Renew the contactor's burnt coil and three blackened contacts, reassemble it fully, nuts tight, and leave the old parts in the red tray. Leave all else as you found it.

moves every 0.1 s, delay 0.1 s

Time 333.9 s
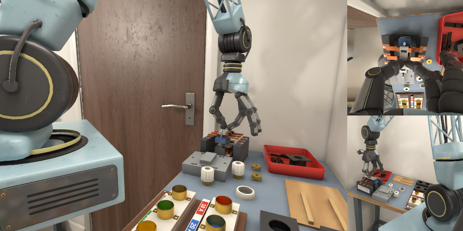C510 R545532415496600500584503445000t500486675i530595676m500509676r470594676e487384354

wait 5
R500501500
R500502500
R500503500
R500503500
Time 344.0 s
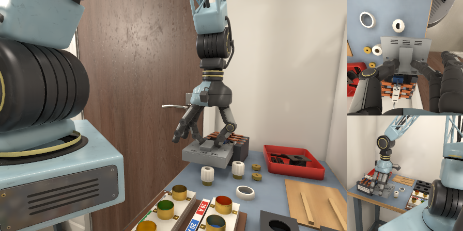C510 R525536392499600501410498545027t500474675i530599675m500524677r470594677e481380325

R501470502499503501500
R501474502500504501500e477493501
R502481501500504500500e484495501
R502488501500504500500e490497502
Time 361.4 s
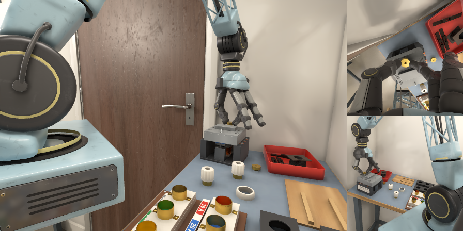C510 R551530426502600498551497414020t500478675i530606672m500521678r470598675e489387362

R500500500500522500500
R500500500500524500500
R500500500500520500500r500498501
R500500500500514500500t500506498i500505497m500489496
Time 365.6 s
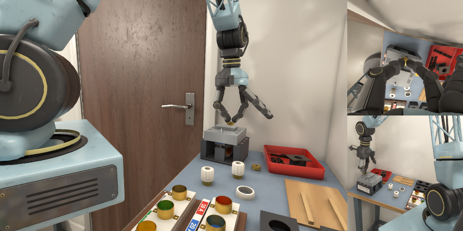C510 R551527426507600507590497458002t500488677i530625657m500513680r470623658e489385353

R499505501496540503500t500510495i500493506m500480491r500494505
R499504501495542505500t500511495i500490509m500478490r500491507
R499504500496543505500i500493505r500493505
R498505500498543503500i500495504r500495504
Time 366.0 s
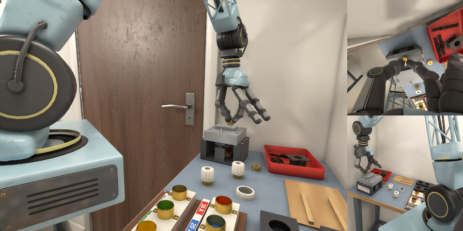C510 R552527426502600498544497410002t500488676i530612667m500513679r470609670e488386360

R498505499499543501500i500494504r500498501
R497505500500543501500i500493504e498502509
R497505500500543501500e498502507
R497505500500543501500i500495503r500496502
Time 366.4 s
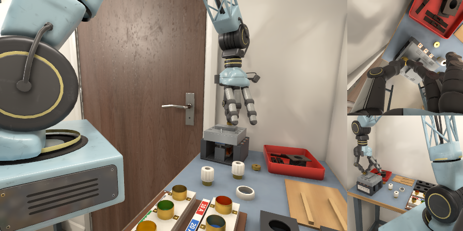C510 R552527426500600497492497400002t500487676i530605671m500512679r470608670e486386364

R497505501500543501500i500494503r500494504
R497505501500542501500t500511495i500494503r500494504
R497505501500533501500t500508496i500499500m500483492r500499500
R497505501500521500500t500499498i500513492m500495496r500510493e496501509
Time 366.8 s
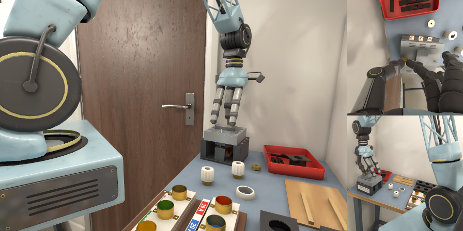C510 R551528426498600497437497422002t500487676i530601674m500512679r470603673e484387367

R497505501500513500500t500490500i500523485m500507499r500520485e491501515
R497505502500511501500t500488500i500522485m500510499r500519486e487502521
R498503502500508501500t500487501m500512500r500513490e489502518
Rt500486502m500507500
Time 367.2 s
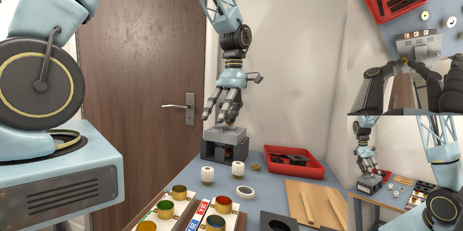C510 R550528426498600498428497431021t500478675i530623658m500522678r470624658e479387373

R501502500500502500500t500488502m500502500
Rt500495501
Rt500501501
Rt500504500
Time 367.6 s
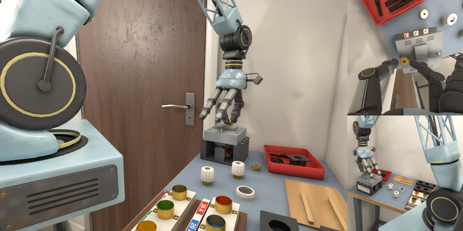C510 R551529426498600498427497432028t500472676i530625657m500523678r470625657e479387374

hold
R500500499500495500500e497501503
R500500499500486500500e496501505
R500499500500475500500
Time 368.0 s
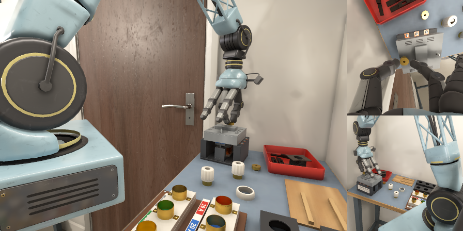C510 R551529426498600498434497425025t500474676i530625657m500522678r470625657e478387375

R501498500500466500500
R501498499500461500500
R501498499500459500500
R500498500500458500500
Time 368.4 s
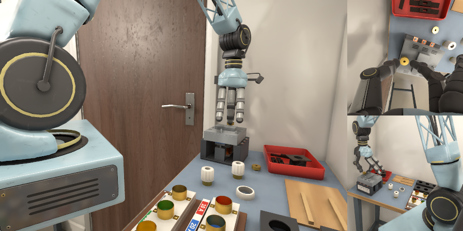C510 R551528426500600497491497400025t500475676i530625657m500522678r470625657e479386372

R500498500500459500500
R500498500500459500500
R501498500500459500500
R500500500502459498500
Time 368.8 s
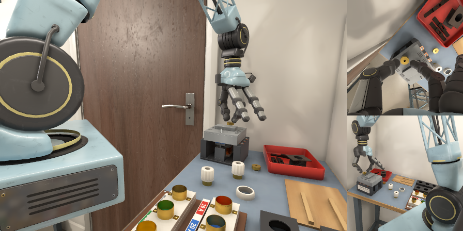C510 R551527426501600497543497410025t500475676i530625657m500522678r470625657e481386369

R499501499504459495500m500501501
R499501498505459495500t500504500m500497501
R500501499505461496500t500505500m500496500
R501502500501462499500t500505500m500494500e510500485
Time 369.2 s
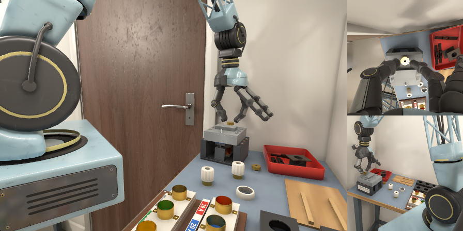C510 R551528426507600507590497457019t500478676i530625657m500520678r470625657e481384362

R501502500494461502500t500505500m500494500
R502502501494463502500t500505500m500495500
R501502500502471501500t500505500m500494500
R500501498505485500500t500502499m500496498
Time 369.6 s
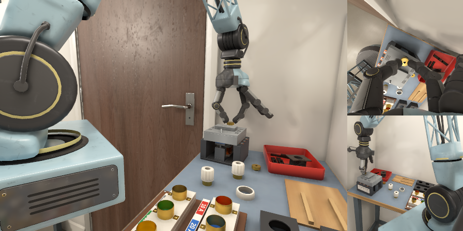C510 R551528426503600505600497501012t500481676i530625657m500516679r470625657e487385358

R500502499498504500500t500504498i500496504m500492497r500497502
R499503502495521500500t500506498i500493506m500490496r500495504
R499503501502533499500t500507498i500493506m500490497r500494505
R498503498507539498500i500494505m500490496r500492506
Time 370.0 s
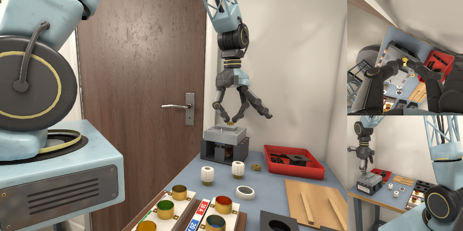C510 R552528426506600506596496472004t500485674i530618662m500513678r470619661e484385360

R499503499504541500500t500506498i500493506m500488495r500492506
R499503501498541502500t500505498i500493505m500488495r500492506
R499503501495542504500t500506498i500496503m500486495r500492505
R499503501495543505500i500498501m500485494r500492505
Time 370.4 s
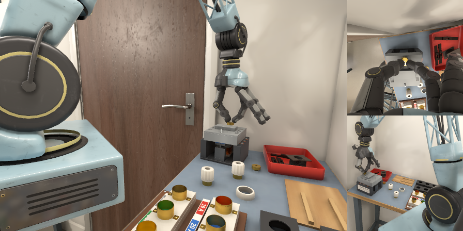C510 R552528426504600500563497422003t500486674i530609670m500513678r470609669e481385365

R499503501497543504500t500507497i500501499m500484493r500492505
R499503500499543502500t500508497i500501499m500483493r500492505
R498503500500543501500i500502499r500492504
R498503501500543500500
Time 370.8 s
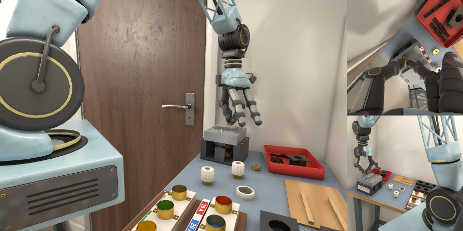C510 R552528426500600497506497400003t500486674i530606672m500513678r470600674e480386371

R498504501499543500500i500503498r500495502e497502509
R498504501500543500500
R498504501500543501500i500501499r500497501
R498504501500541501500t500507497i500503498m500484493r500499501
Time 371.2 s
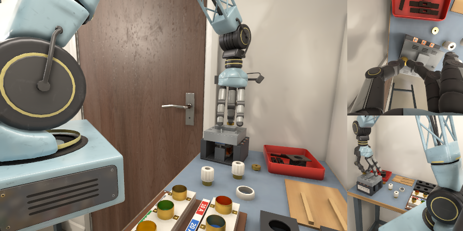C510 R551528426499600497453497412003t500486674i530606672m500513678r470596675e478387374

R498504502500533501500t500502499i500509494m500492496r500509496
R498504501500523500500t500494501i500517487m500503499r500517491
R499504501500512500500t500489501i500513490m500510500r500521487e496502508
Rt500488502m500511501r500516489
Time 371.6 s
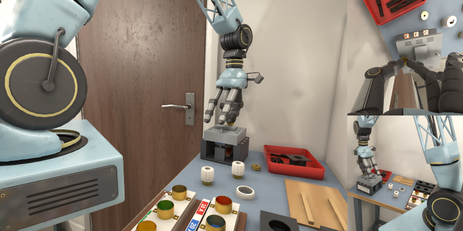C510 R551528426498600498426497433010t500485673i530616664m500518677r470614666e476387377

Rt500486503i500505496r500513490
R500502501t500486504i500505496m500503501r500508493
Rt500490502i500505496
Rt500497501i500505495
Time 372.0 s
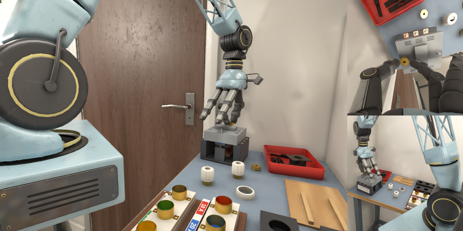C510 R551529426498600498426497433028t500472677i530621661m500523678r470622660e476387378

Rt500502500i500504496r500504496
Rt500504499i500504496r500503497
R500500500500494500500t500504499i500503497
R500499500500486500500
R500499500500475500500r500503497
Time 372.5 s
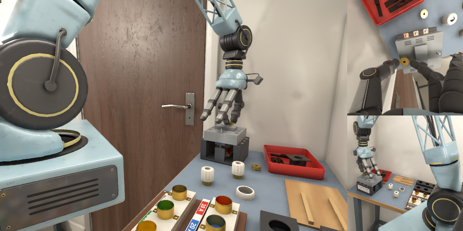C510 R551529426498600498433497426026t500474676i530620661m500523678r470620662e476387377

R500498500500465500500i500503497
R501498500500459500500i500503497r500503497
R501498500500458500500i500503497r500503497
R500498500500459500500i500506494r500503497
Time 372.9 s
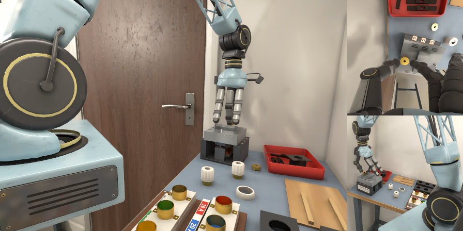C510 R551528426500600497483497401025t500475676i530618663m500523678r470618663e478387374

R500498500500459500500r500503497
R500498500500458500500
R501499500500458500500r500505496
R500500499502459498500
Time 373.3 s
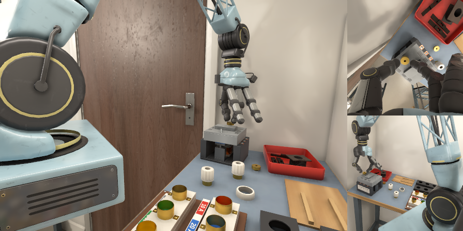C510 R551527426501600497544497410025t500475676i530619662m500523678r470616665e480386370

R499501498504459495500m500498500r500509492
R499501498505459495500t500504500m500495500
R500501499505461496500t500505500m500494500e505496479
R501502500501462499500t500505500m500494500
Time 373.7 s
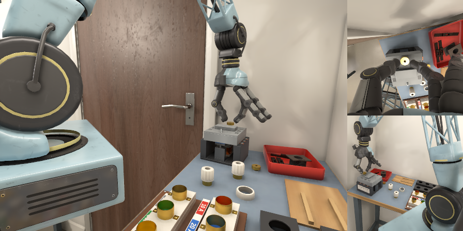C510 R551528426507600505583497445021t500476676i530619662m500520678r470621660e481384362

R501501501493460502500t500505500m500494500
R501501502494463502500t500505500m500494500
R501502501503471501500t500505500m500494500
R500502497505487501500t500505500m500494500
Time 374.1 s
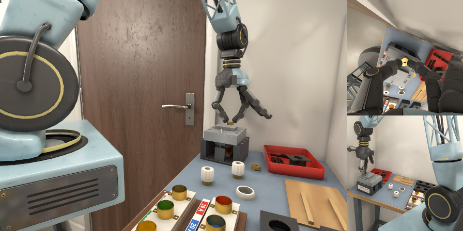C510 R552528426503600506600497502009t500482676i530619662m500514679r470621660e485385360

R500503499497506500500t500506500m500493500
R499504502495523500500t500505500m500494499
R498504500503535499500t500506500
R498505498507540499500t500505500
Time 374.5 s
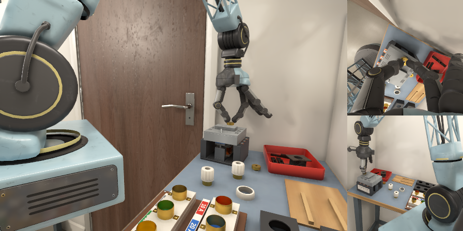C510 R552528427504600503599496484002t500486676i530619662m500512679r470621660e483384362

R498505498503540500500t500504498i500505496m500490496r500502498
R499505500498539502500t500508496i500501499m500483493r500499501
R499505500495541505500t500511494i500496503m500478489r500495504
R499505500495543506500i500493506m500478490r500493506
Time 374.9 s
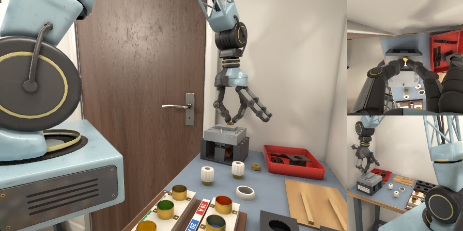C510 R552527426507600503574497432002t500487676i530619662m500512679r470620662e480385366

R498505500497543504500i500493505r500492506
R497505500499543502500i500496503r500493505
R497505500499543501500
R497505501500543501500i500496503r500499501e498503510
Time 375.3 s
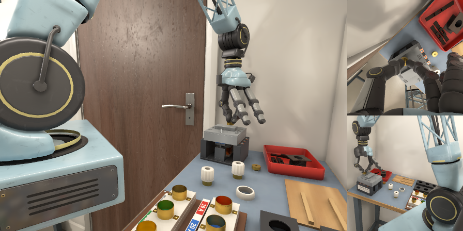C510 R552528426502600497520497402002t500487676i530611668m500512679r470608670e479386373

R497505501500543501500i500497502r500501499e498502509
R497505501500544501500e497503510
R497505502500544501500
R497505502500541501500t500510495i500502498m500479490r500499500
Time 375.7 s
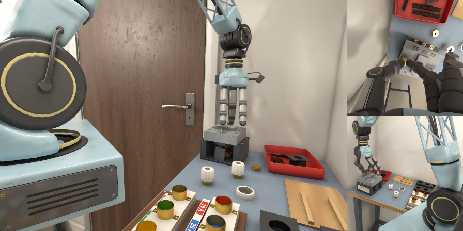C510 R552528425499600497459497409002t500487676i530606671m500512679r470608670e477387376

R497505503501533501500t500504497i500505496m500488494r500505497
R497505503501523500500t500494499i500515489m500502497r500513490
R498505503500512500500t500489500i500515489m500510499r500513490e496502508
R498504503t500488501m500511500r500507494e498502507
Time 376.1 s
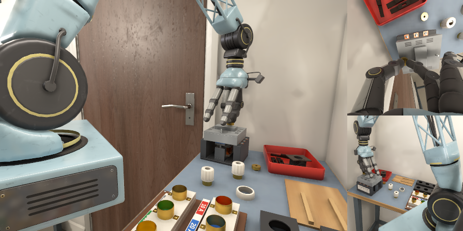C510 R551528425498600498425497433004t500486674i530611668m500513677r470615665e475388379

Rt500486502i500506495m500511501
Rt500487503i500507494m500504501
Rt500491502m500501500
Rt500499501m500499500
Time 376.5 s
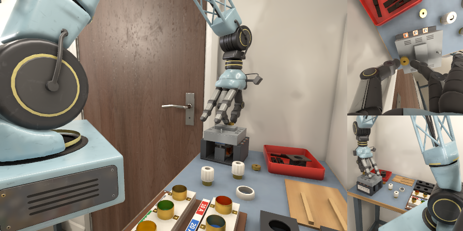C510 R551529426498600497425497434029t500472676i530623658m500523678r470616664e475388379

R500500500501498500500t500503500
R501499499501490500500
R501499499500480500500
R501498499500469500500t500502500
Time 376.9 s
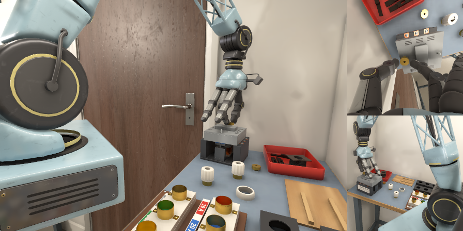C510 R551529426498600498435497424026t500474676i530624657m500523678r470617664e476388378

R501498500500461500500
R501497499500458500500
R500498500500458500500
R500498500500458500500
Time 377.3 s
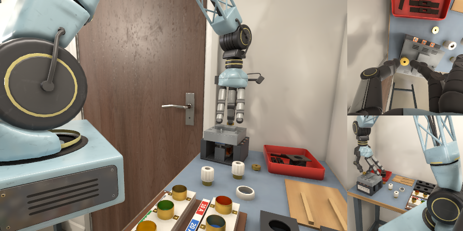C510 R551528426499600497482497402025t500475676i530624657m500523678r470617664e478387374

R500498500500458500500
R501499500500459500500
R500500500501459499500
R499500500503458497500
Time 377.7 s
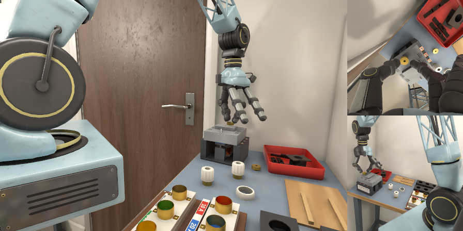C510 R552527426502600498550497413025t500475676i530624657m500523678r470617664e480386370

R499500499505458495500t500503500m500498500r500508493
R500501498505460496500t500506500m500495500
R500502499503461498500
R501502501497461501500t500506500m500495500
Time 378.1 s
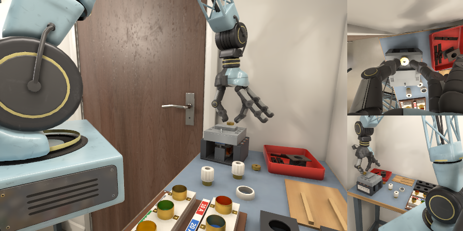C510 R552528426506600506587497451019t500478676i530624657m500520678r470620661e480384363

R501501501493461502500t500506500m500495500e517506500
R501502501498467501500t500506500m500495500
R501502498506478500500t500506500m500495500
R500502497502497500500t500506499m500495500
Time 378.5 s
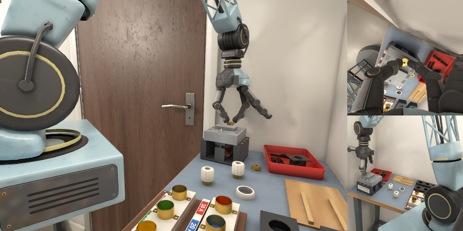C510 R552528426503600507600497504007t500484677i530624657m500514678r470621660e485385360

R501503500494514500500t500507499m500494500
R500504502498529500500t500502499m500498499
R500504499506538498500t500505498i500499501m500492496r500502498
R500504498506541498500t500508496i500495505m500486493r500498502
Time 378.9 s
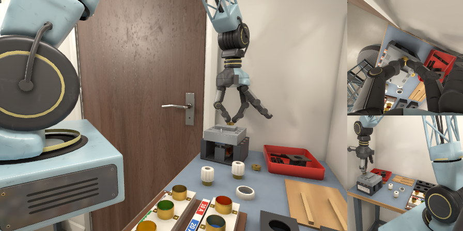C510 R552528426504600504597497477002t500487676i530624657m500512679r470621660e482384363

R500504500500540500500t500511495i500491508m500482491r500494505
R500504501496540503500i500491507m500482492r500492506
R501504502494542505500i500492506r500491506
R501504501496544505500i500492506r500493505
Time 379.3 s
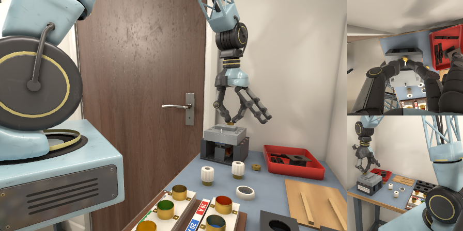C510 R552528426503600500562498422002t500487675i530614665m500513678r470613667e480385369

R500504501498544502500i500492505r500492505
R500504500499544500500i500492505r500492505
R500504500500544500500
R499504500500543500500i500494503r500494503e497503508
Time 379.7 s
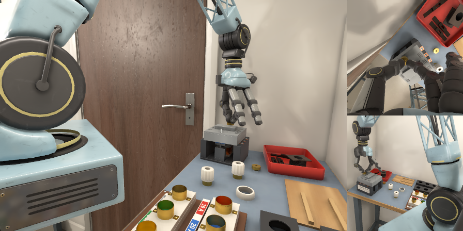C510 R552528426500600497511497401002t500487675i530606671m500513678r470605672e478386374

R499504500500543500500i500494503
R499504501500544500500i500494503r500496502
R500504501500544500500i500495503r500496502
R500504501500537500500t500508496i500501500m500486493r500501499
